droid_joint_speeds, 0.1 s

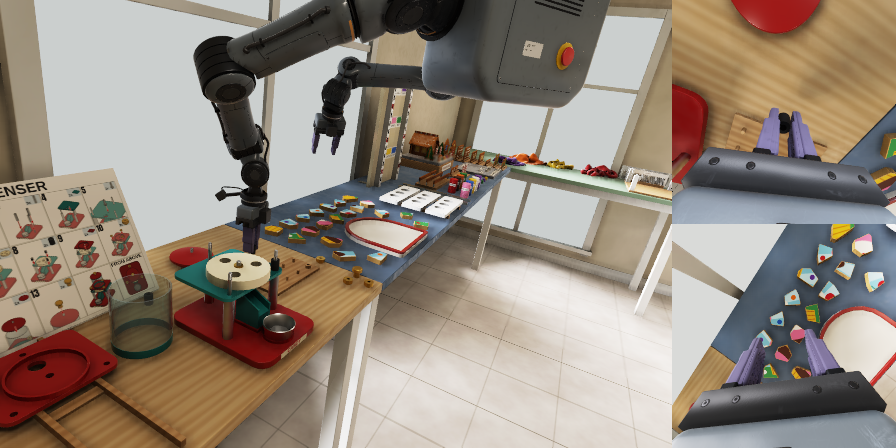R joints 65 -5 -65 46 -72 -54 -43, 627 27 281, 36 -10 -93, -25 -97 0, 57. L joints 43 53 -84 83 -53 -22 -25, 384 359 65, 0 1 -100, 69 -72 -1, 17. Torso joints 768. Base. Camera -614 739 550, 79 -51 -35, -50 -86 12

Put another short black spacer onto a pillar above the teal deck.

[0.00, 0.00, 0.00, 0.00, 0.00, 0.00, 0.00, 0.39, -0.06, 0.67, 0.03, 0.74, 0.03, -0.05, -0.06, 0.92, 0.000, 0.000, 0.000, 0.00]
